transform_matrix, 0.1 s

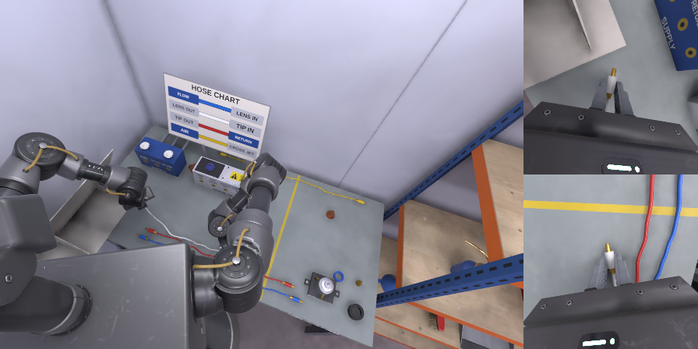R 236 -342 15, -8 -36 -93, -98 22 0, 15. L 514 85 80, 41 17 -90, 42 -91 3, 14. Base. Camera -24 -244 1063, 52 -17 -84, -17 -98 9
right matrix: -0.200 -0.977 -0.080 0.236 -0.906 0.215 -0.365 -0.342 0.374 0.000 -0.928 0.015; gripper: 0.015
left matrix: 0.807 0.424 0.410 0.514 0.390 -0.905 0.167 0.085 0.442 0.025 -0.897 0.080; gripper: 0.014
base: 0.000 0.000 0.000

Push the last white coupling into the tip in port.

right matrix: -0.188 -0.979 -0.076 0.237 -0.908 0.203 -0.366 -0.342 0.374 0.000 -0.928 0.019; gripper: 0.000
left matrix: 0.813 0.412 0.412 0.515 0.380 -0.911 0.162 0.084 0.442 0.025 -0.897 0.082; gripper: 0.000
